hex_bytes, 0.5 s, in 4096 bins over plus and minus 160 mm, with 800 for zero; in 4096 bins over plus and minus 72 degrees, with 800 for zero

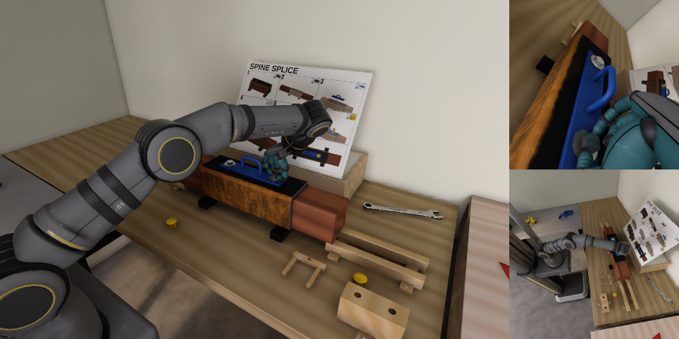R 48 395 671, 0 100 0, -58 0 81, 13, tips 14 21 91, 14 57 92, 6 36 62. Base. Camera 1348, -1 48 88, 100 2 0

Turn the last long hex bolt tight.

8017F18148008008C6E7C8078377F680C7AB7F3800800800800800800
